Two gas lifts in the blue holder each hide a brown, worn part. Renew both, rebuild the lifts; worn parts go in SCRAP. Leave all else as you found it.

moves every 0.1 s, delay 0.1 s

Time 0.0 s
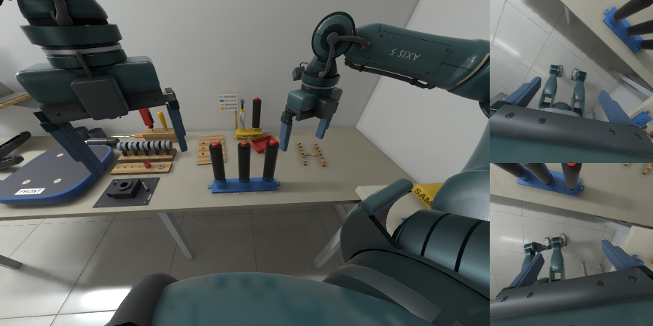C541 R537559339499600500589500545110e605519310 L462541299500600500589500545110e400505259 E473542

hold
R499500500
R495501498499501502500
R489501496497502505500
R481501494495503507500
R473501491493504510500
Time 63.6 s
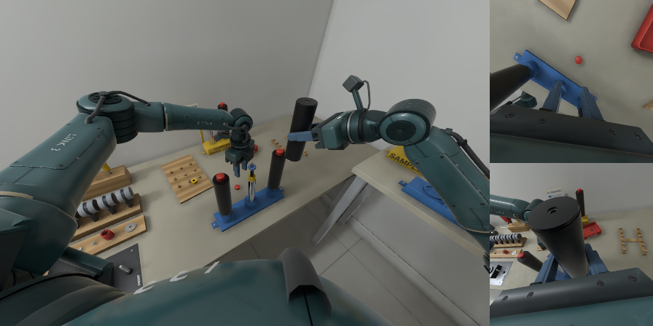C543 R535561347442550564574500567049e611573265 L498614359500600499558500581036e432540326 E515543

R450498497 L491548514501485500500
R453499497 L493542512501487500500e511520499
R461501498 L495530509501490500500
R471503498 L496518506501494500500
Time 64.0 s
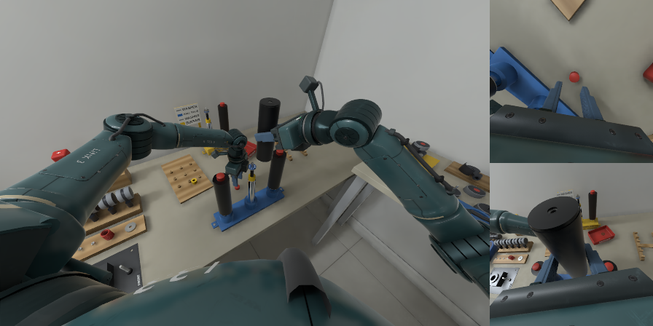C543 R511561346441550564574500567049e599574276 L494637366500600499536501593036e437551325 E515543

R484509499 L498508502
R493517499 L500502500500499500500
R499521499 L500500500
R500524499
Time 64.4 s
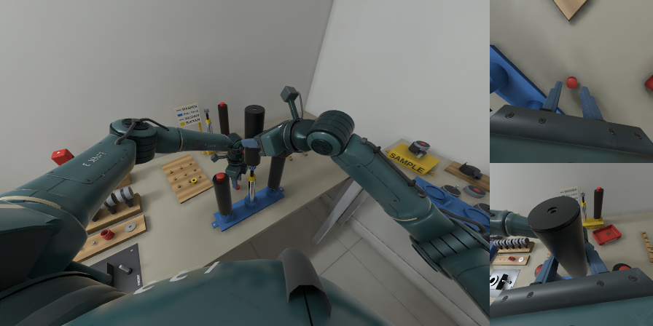C543 R505565346441549564574500567049e593577278 L493641367500600500533500595036e438554325 E515543

R500531499
R500539499
R501545499
R501548499
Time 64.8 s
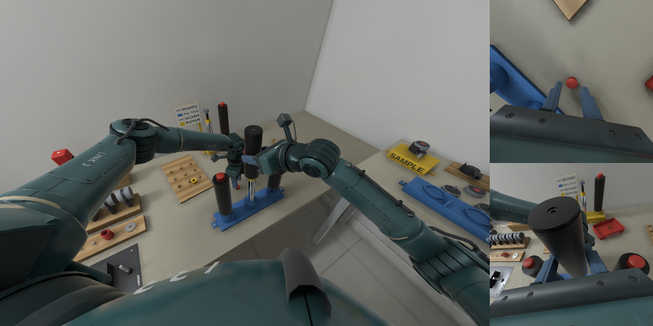C543 R505582346441549564574500567049e593584272 L493641367500600500533500595036e438554325 E515543

R500547498
R500542498
R500529499
R500516499
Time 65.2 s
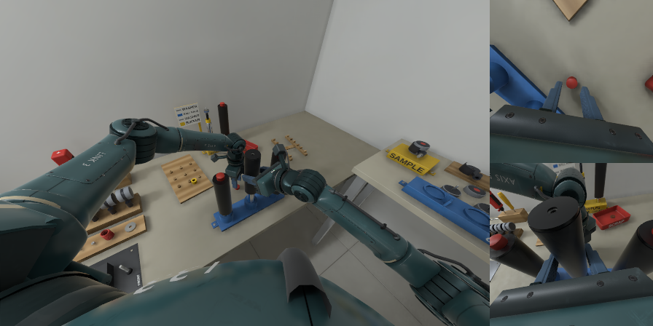C543 R505602346441549564574500567049e593593264 L493641367500600500533500595036e438554325 E515543

R500506499
hold
hold
hold
R501502500 L501509500500500500497
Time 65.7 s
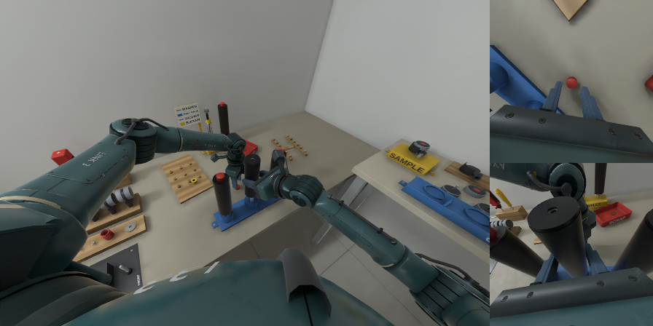C543 R505605346442549564574500567049e593594262 L493641367500600500533500595036e438554325 E515543

R501505500 L501518501
R501506500 L501518501
R500505499 L500512500
R500505499 L500506500
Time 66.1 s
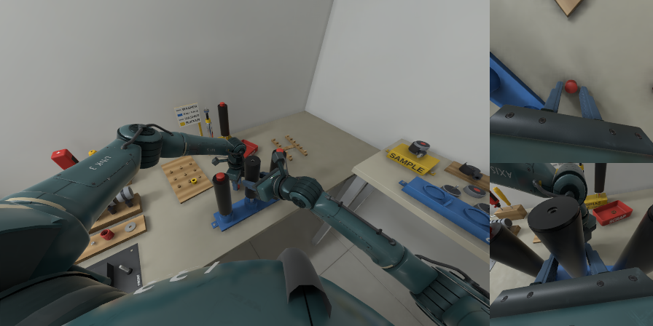C543 R505607346441550564574500567049e593595261 L493646367500600499533501595033e441557324 E515543

R500504499
hold
hold
R500499500 L500500500500500500467
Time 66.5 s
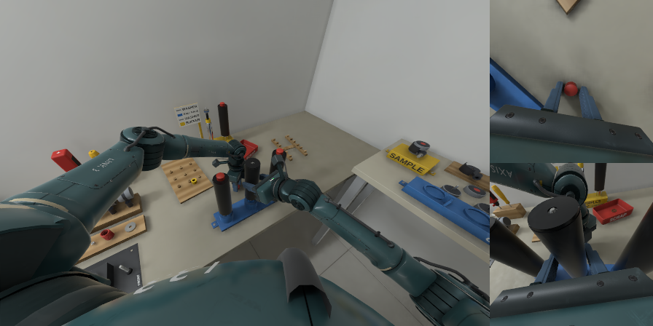C543 R505609346442550564574500567049e592595261 L493648367500600499532501595033e441558324 E515543

hold
hold
hold
L500498499
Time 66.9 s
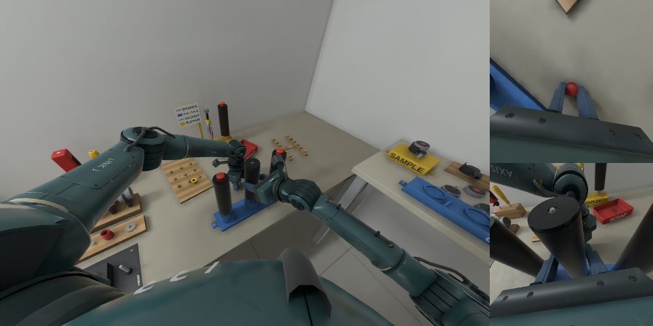C543 R505609346441550564574500567049e592595261 L493648367500600499532501595023e441558324 E515543

L500489499
L500479500
L500477501
L500480500
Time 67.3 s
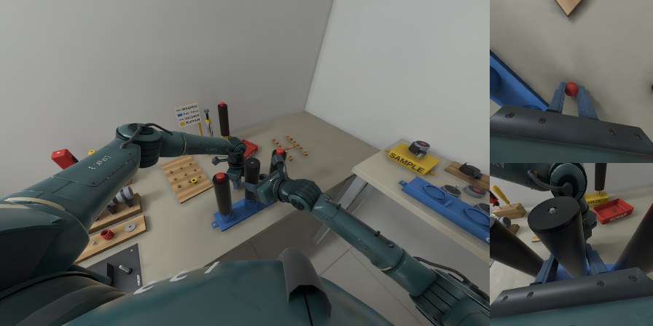C543 R505609346441550564574500567049e592595261 L493643367500600500533500595023e440556325 E515543

L500488500
L500496500
hold
hold
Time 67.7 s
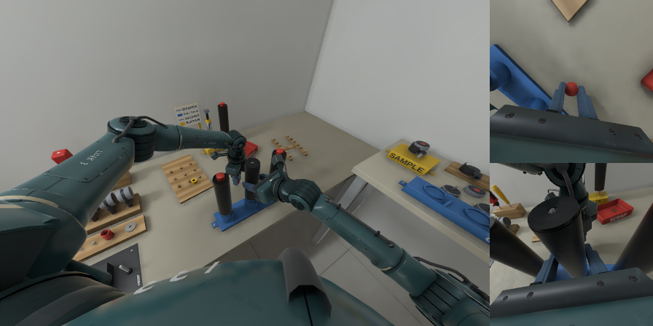C543 R505609346442550564574500567049e592595261 L493638367500600499533501595023e438552325 E515543

L501490498500503500500
L503478495500506500500
L505465493500509500500
L506458491500511500500
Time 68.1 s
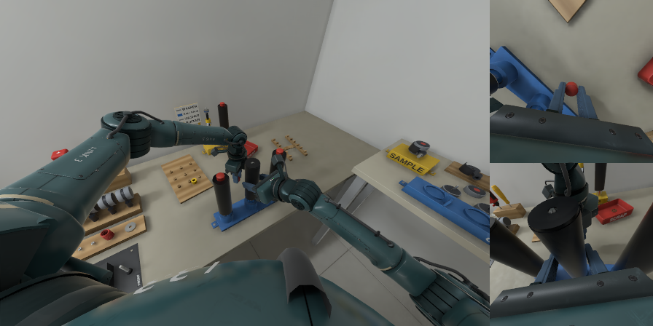C543 R505609346441550564574500567049e592595261 L494631366500600500538500592023e436550326 E515543

L506453490500512500500
L506452490499513500500
L506452490499513500500
L506452490500513500500e497475499
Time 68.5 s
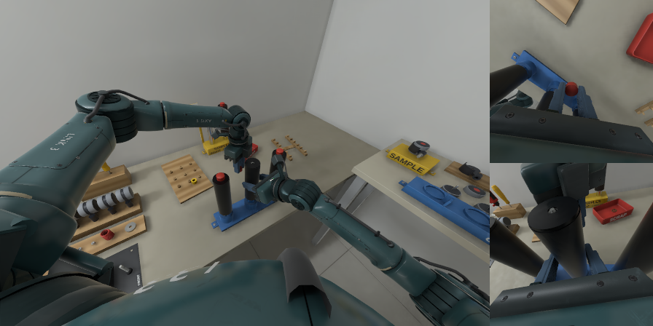C543 R505609346441550564574500567049e592595261 L497611361500600500555500583023e432540326 E515543

L506452490500512500500e498474498
L507451489499512500500
L507453488499513500500
L509454487500514500500
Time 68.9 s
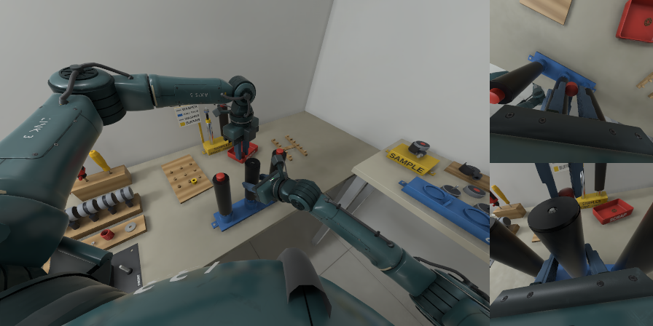C543 R505609346441550564574500567049e592595261 L499589357500600500570500571023e431529325 E515543

L510463483500513500500
L512473480500511500500
L513487478500509500500
L514498477499508500500
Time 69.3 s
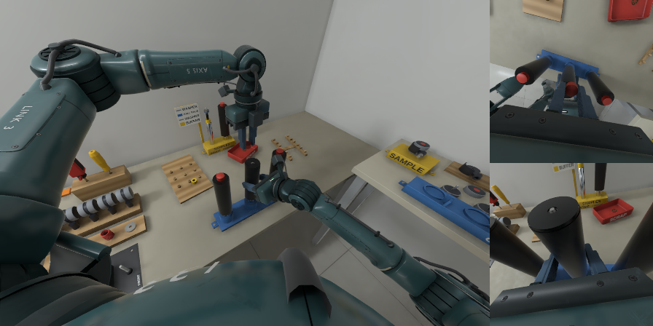C543 R505609346442550564574500567049e592595261 L504575349500600500582500557023e432521324 E515543

L510505483499505500500
L504509492500502500500
L501507498
hold
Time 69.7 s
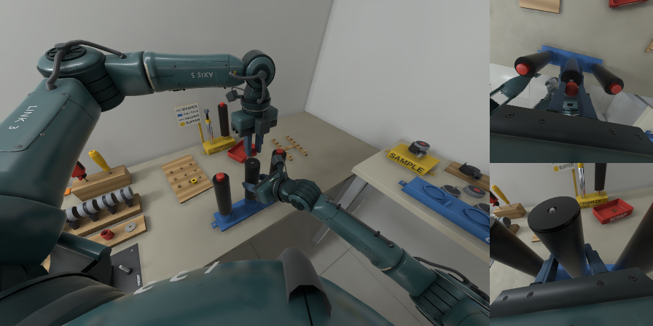C543 R505609346442550564574500567049e592595261 L507577343500600500586500551023e434522324 E515543

hold
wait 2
R500503499 L500506499
R500507499 L500512499
R500508500 L500513499
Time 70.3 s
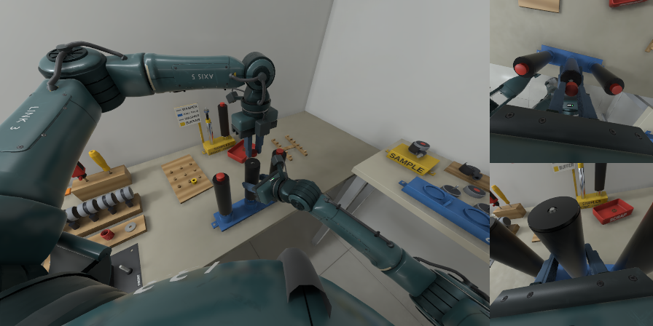C543 R505609346441550564574500567049e592596261 L507578343500600500586500551023e434522324 E515543

R500505500 L500512499
L500510499
L500509500e500500500
L500508500
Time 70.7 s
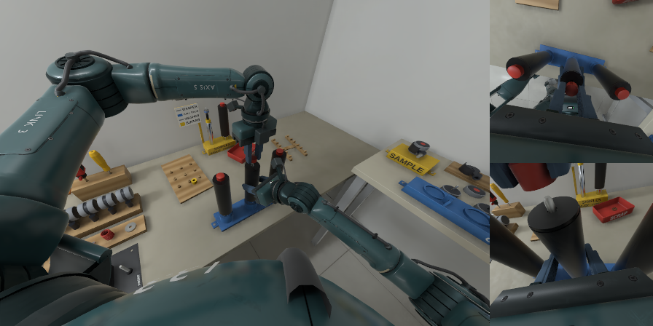C543 R505612346441549564574500567049e592596260 L508584342500600500586500551023e434525325 E515543

L500507500
hold
hold
L500500500
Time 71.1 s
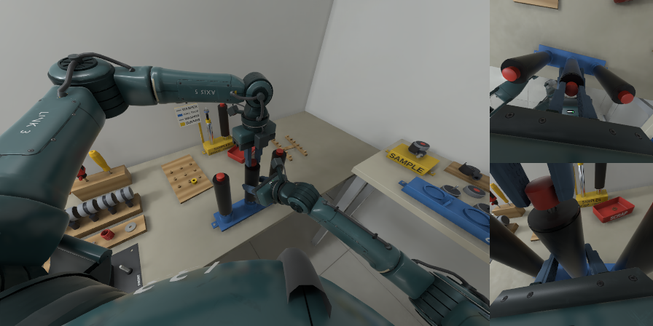C543 R505612346441549564574500567049e592596260 L507587343500600500586500551023e434525325 E515543

hold
R500502499500500500521 L500501500
R500501499 L500505500
R500500500 L500510500
L500512500
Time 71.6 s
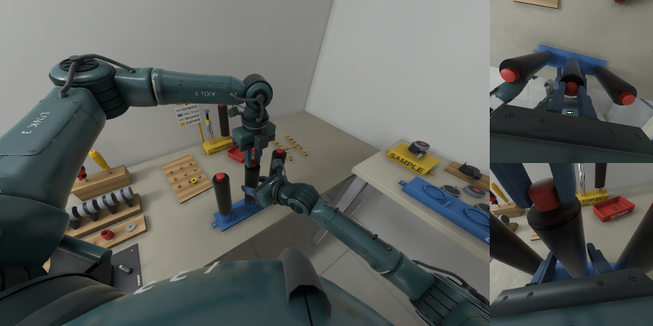C543 R505612346441549564574500567063e592596260 L507588343500600500586500551023e434526325 E515543

L500513499
L499514499
L499513499
hold
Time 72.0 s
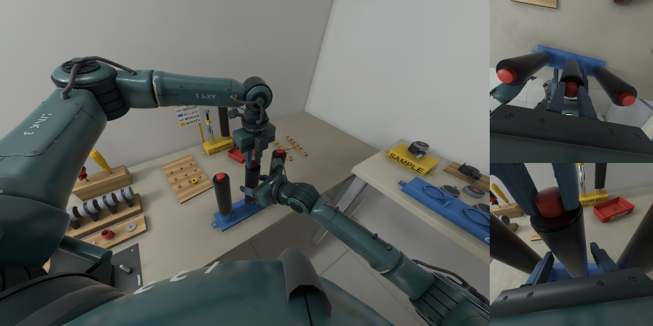C543 R505612346441549564574500567070e592596260 L508589343501600501586499551023e434526325 E515543

hold
hold
hold
R501500502
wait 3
L499505499
L499499499
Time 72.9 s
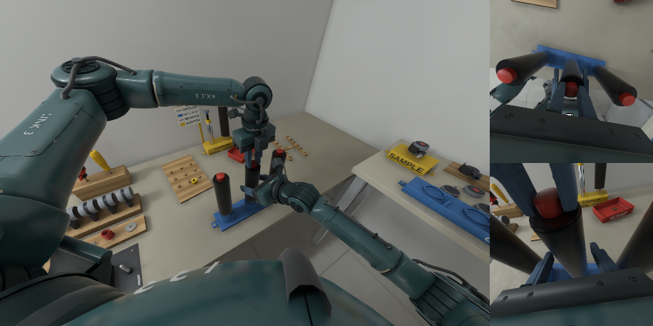C543 R505612346441549564574500567070e592596260 L508588343500600501586499551023e434526325 E515543

L500498499
L500497499
hold
hold
R508500491 L500499500
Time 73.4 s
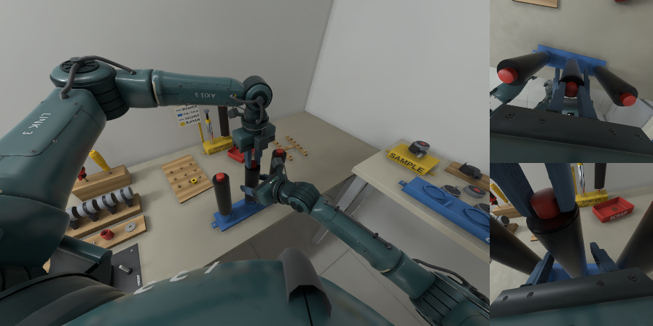C543 R505612346441549564574500567070e592596260 L507588342500600500586500551023e434526325 E515543

R516500481 L500500500500500500513
R522500475
R523500472 L499499499
R512500474 L498492499
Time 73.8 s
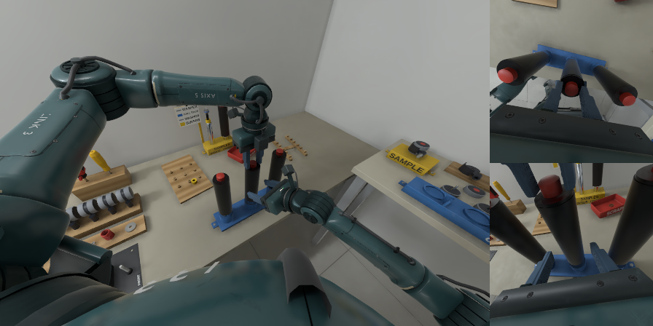C543 R513611338442549564574500567070e599596253 L507588343500600500586500551036e434526325 E515543

R496500476 L495485497500500501504
R478500477 L487486493
R465500475499500499500e478517497 L479489488
R460499477 L470493482
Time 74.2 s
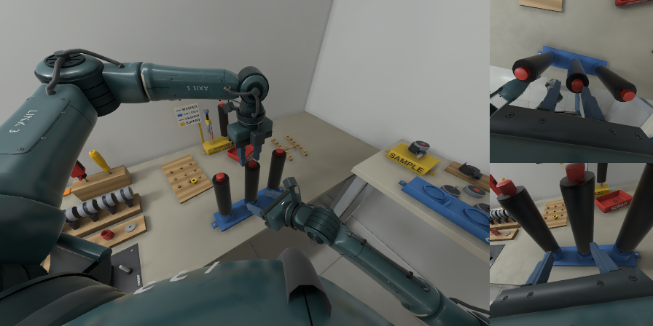C543 R508612327441549564574500567070e600599246 L503583340499600500586500551040e431524324 E515543

R461499482 L464495479499500500500
R470500487 L464495480
R482500493 L469496482
R492500497 L479498487
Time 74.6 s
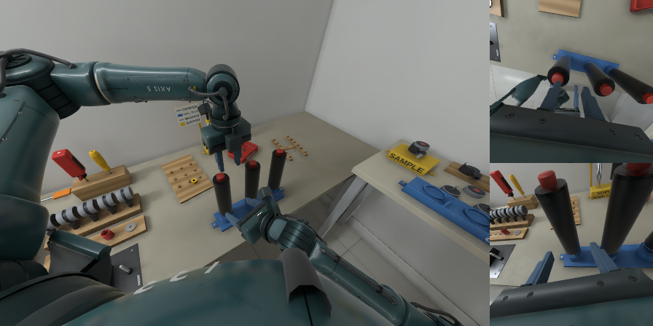C543 R495611320442550564574500567070e588606246 L490581333500600500586500551040e416523319 E515543

L487499493
L494499497
hold
L500500500500500500500
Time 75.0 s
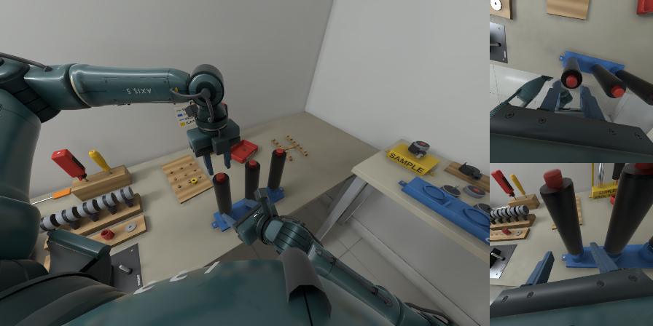C543 R493611319442550564574500567070e586607246 L484580329500600500586500551040e409524316 E515543

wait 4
R500500499
hold
hold
hold
R493500508500500500494 L500510500500500500493
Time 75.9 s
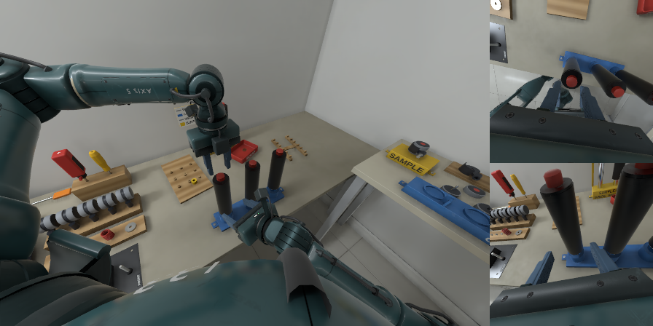C543 R493611319442550564574500567070e586607246 L483580329500600500586500551040e409524316 E515543

R485500517 L500518500e501504501
R478500525 L500518501
R477500527 L500513501
R482500521 L500510500
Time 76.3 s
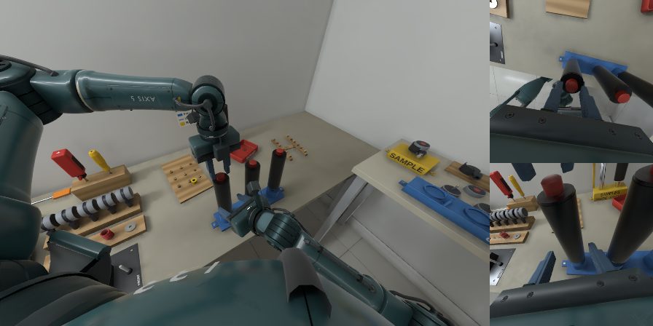C543 R487611325442550564574500567064e580606252 L483585329499600500586501551033e409525316 E515543

R489500512 L500507499
R495500506 L500505500
L500505500
L500504500
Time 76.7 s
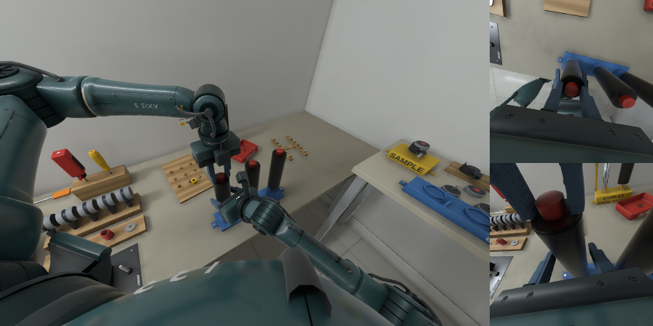C543 R481611332442550564574500567064e574605257 L484589329500600500586500551033e409526316 E515543

hold
hold
R500500500500500501495 L500499500
R500500501500500501490 L500496500499500500496
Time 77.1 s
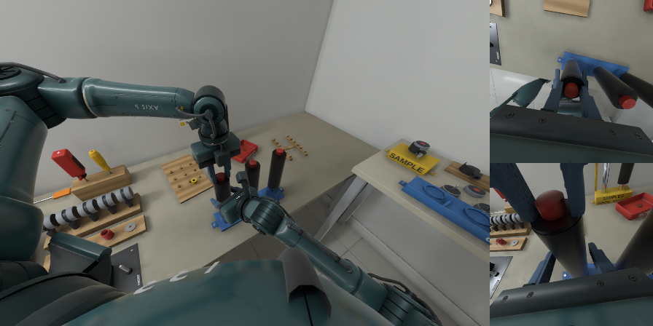C543 R481611332442550564574500567064e574605257 L484589329500600500586500551033e409527316 E515543

R501500501500500500500 L500495500
hold
L500499500
R500500500500500500460 L500500500501500500471
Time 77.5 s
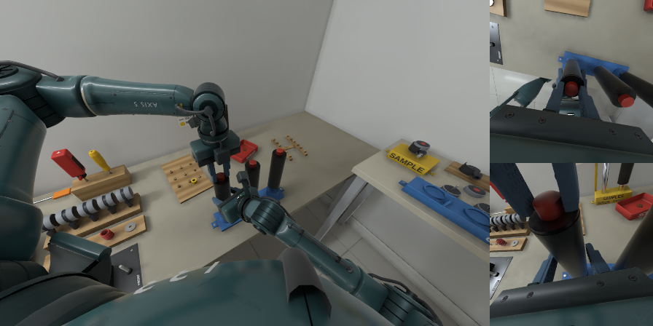C543 R481611332441550564574500567054e574605257 L484588329500600499586501551029e409526316 E515543

R500500500500500500460
R500500500500500500490 L500500500500500500500
R500500500500500500490
R500500500500500500490
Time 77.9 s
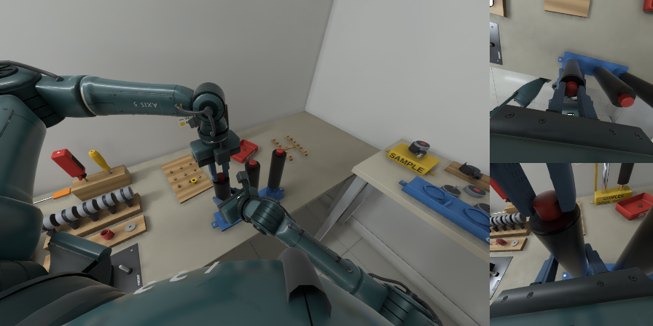C543 R481611332442550564574500567049e574605257 L484588329500600500586500551023e409526316 E515543

R500502500 L500497500
R500504500 L500494500
R500505499 L501491500
R501506499 L501487500
L500491500
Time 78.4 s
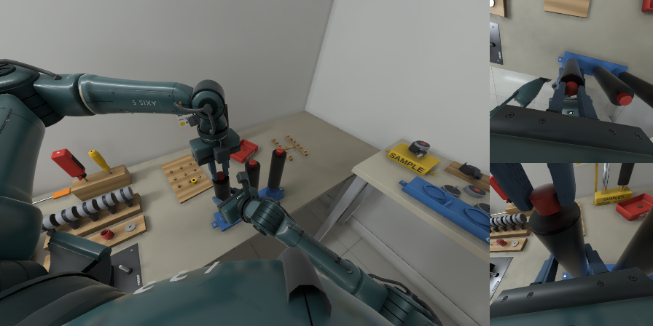C543 R481611332441549564574500568049e574606257 L484586329500600500586500551023e409526316 E515543

R501504500 L500491501
R501501500 L499485500
R501497500 L497481499
R500495500 L491483496
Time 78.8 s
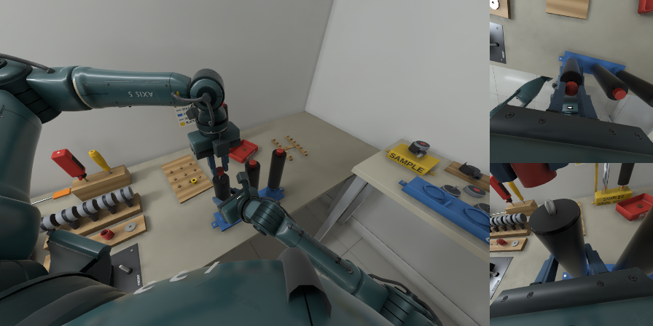C543 R481611332441550564574500568049e574606257 L484580329500600500586500551023e409524315 E515543

R500494501 L484488493
R500494500 L473494488
R500496500 L464500484e466504476
R500496500 L459502482e462507470
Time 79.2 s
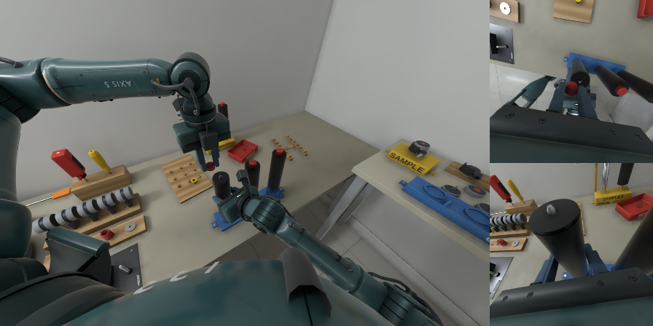C543 R481610332442550564574500567049e574605257 L478575327500600500586500551023e402523311 E515543

R500495500 L458502482e463511467
R500496499 L461503483
R500496499 L468502486
R500497500 L478501490
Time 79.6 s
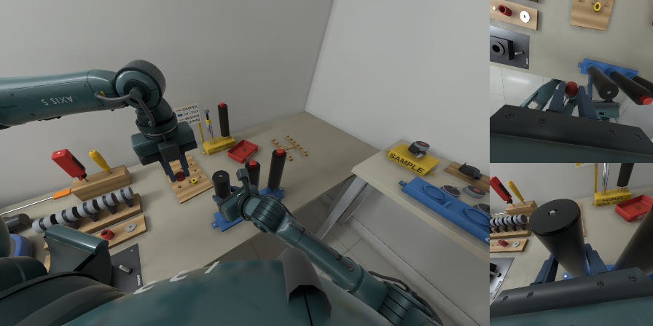C543 R482609332442550564574500567049e574605258 L458576318500600500586500551023e386528296 E515543

R500495500 L487501494
R500487500 L494501497
R500477500 L498500499
R500466500
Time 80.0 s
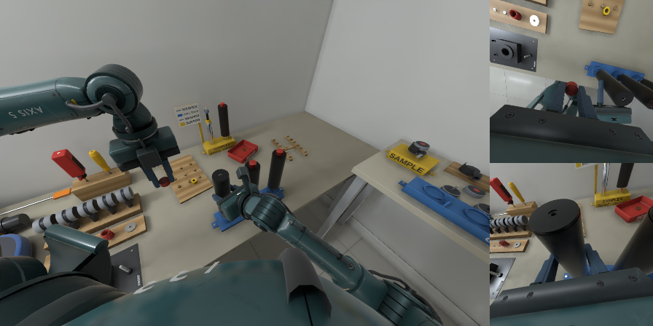C543 R482606332442550564574500567049e573604259 L451577315500600500586500551023e381531289 E515543

R500457500
R500452500
R500452501e494482526 L500500500
R500451501
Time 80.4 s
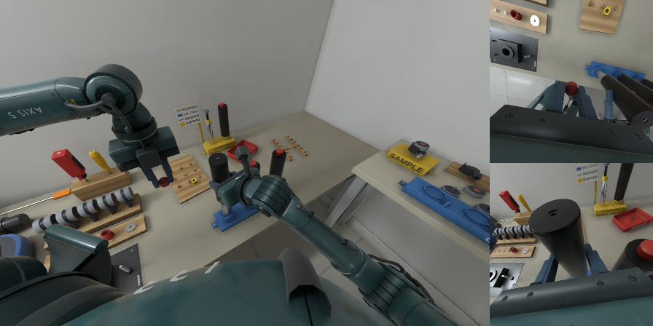C543 R481589332442550564574500568049e571600266 L451577315500600500586500551023e381531289 E515543

R501451501
R501456500
R500462500
R500473500
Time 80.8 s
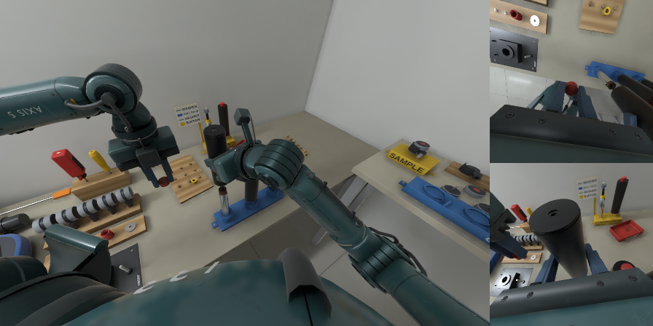C543 R482568332442550564574500568049e567590278 L451577315500600500586500551023e381531289 E515543

R500483500
R500492500 L500500500
hold
hold
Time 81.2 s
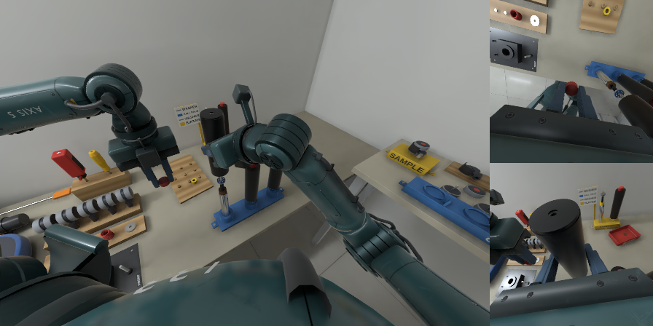C543 R481560332442550564574500568049e565586282 L451577315500600500586500551023e381531289 E515543

R511499503 L508500509500504500500
R524499506 L516502520500508500500
R537500510 L524506530500512500500
R545500513 L530510536500515500500e529491533
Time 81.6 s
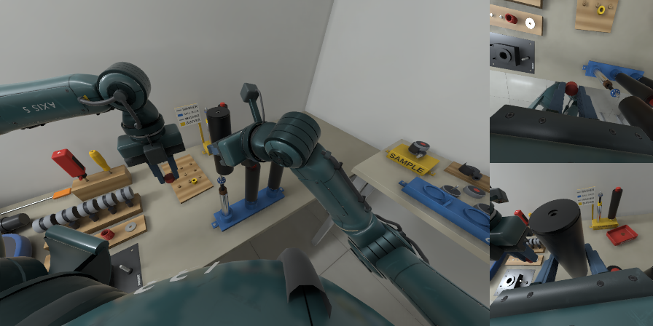C543 R486560333441550564574500568049e569586281 L455577320500600500589501546023e384529294 E515543

R549500514 L531517538500516500500
R550500513 L529524537501517500500
R548499513 L527531534501517499500
R544499512 L525535531501516499500
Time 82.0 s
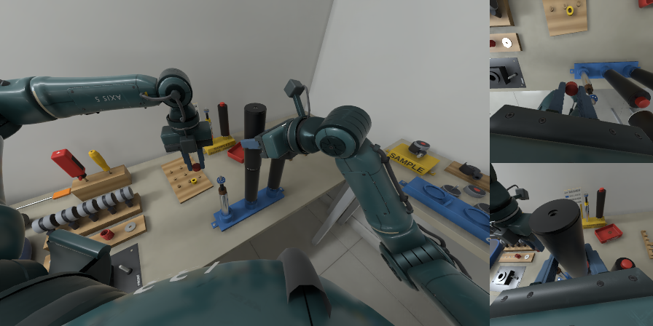C543 R507560339441550564574500568049e584587275 L468584336499600499597501523023e398528308 E515543

R534499509 L524537530501516500500
R524500506 L524538531501516500500
R512499503 L524538530501516499500e534513518
R503499501 L523539529501516499500
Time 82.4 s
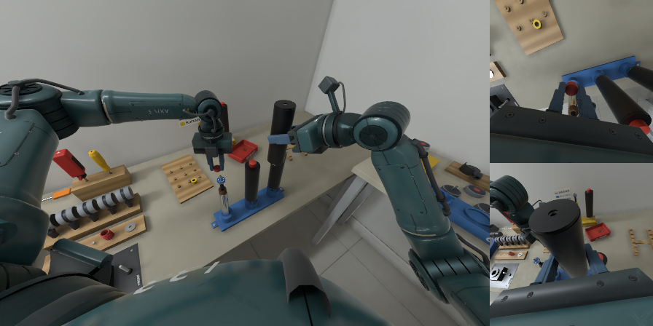C543 R522560343441550564574500568049e593586271 L478598348499600499600501502023e411534318 E515543

L523540529501517500500
L521542528500517500500
L517544523500517500500
L512548516501516499500
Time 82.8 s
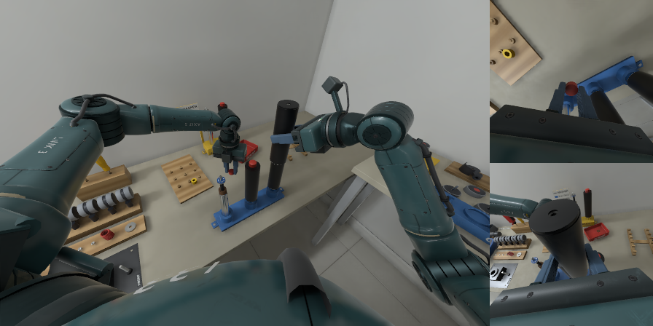C543 R524560344441550564574500567049e594586270 L489618362499600499597500474023e427542324 E515543

L506549509501514499500
L501546503501512500500
L500533500501508500500
L499518500
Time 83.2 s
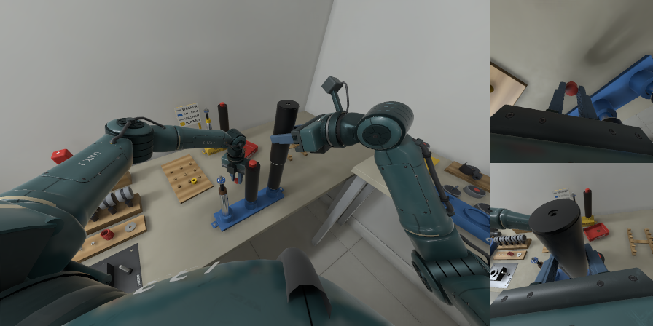C543 R524560344441550564574500567049e594586270 L493639366500600499589500454023e437555325 E515543

L499512500
L500512499
L500512499
L500510500
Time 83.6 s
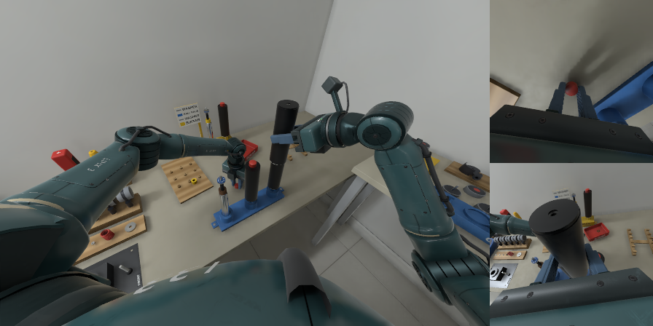C543 R524560344441550564574500568049e594586270 L493645367500600500587500452023e439559324 E515543

L500505500
L499504500
hold
hold
L499502500500500500510
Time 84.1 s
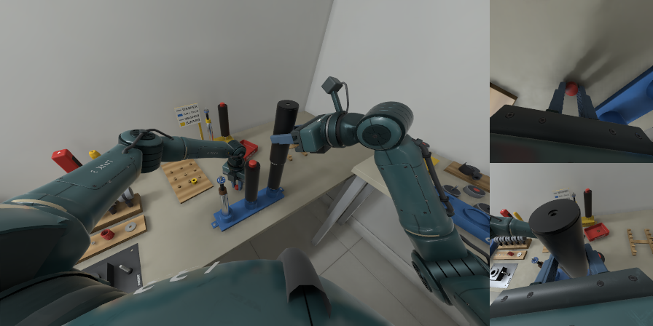C543 R523560344441550564574500568049e594586271 L493648367500600500588500452023e440560324 E515543

L499501500500500500513
hold
L500498499
hold
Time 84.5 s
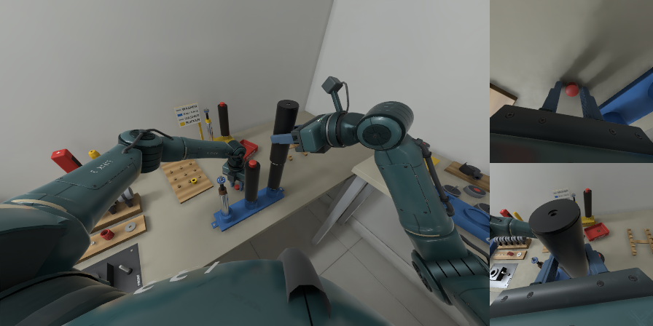C543 R524560344441550564574500568049e594586270 L493648366500600500588500452036e440560324 E515543

L500498500
L500489500
L499476500500499500500
L495464497500494500500
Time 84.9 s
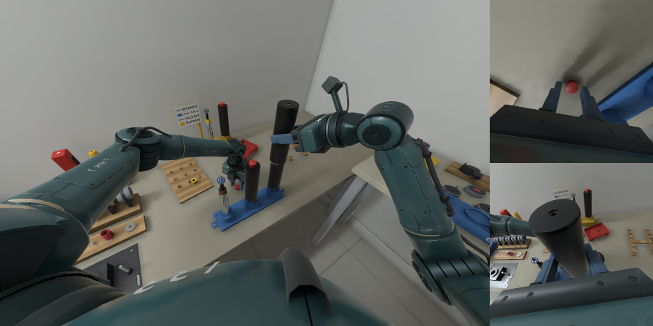C543 R524560344441550564574500568049e594586270 L493646366500600500588500452036e439559324 E515543

L490456493500489500500
L487452492499485500500
L486451491499483500500e474471497
L486451490500483500500e476471496
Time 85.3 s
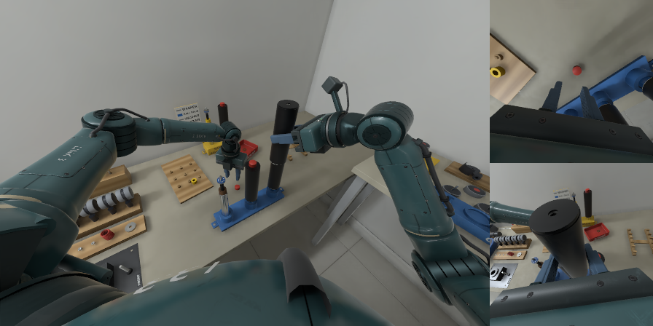C543 R524560344441550564574500568049e594586270 L488625364500600500595500468036e429548324 E515543

L485452490500483500500
L485452491499483500500
L486451491499483500500
L488454489499483500500
